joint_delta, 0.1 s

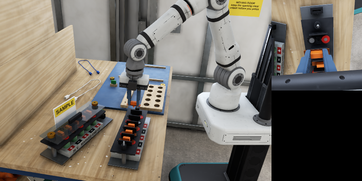R joints -23 20 105 -1 55 -54, 521 191 149, 0 -1 -100, -98 22 0, 25. Torso joints 441. Camera 550 1066 667, -4 -88 -47, -100 3 2

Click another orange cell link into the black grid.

R472534497502468529475
